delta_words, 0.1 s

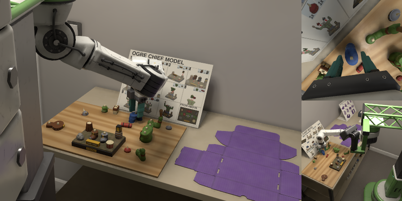R -17 755 1449, 0 100 0, 59 0 -81, 55. Base. Camera 1651, 3 43 90, 100 -7 0

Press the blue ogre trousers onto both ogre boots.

R down 16 tipaway 0 B500500500
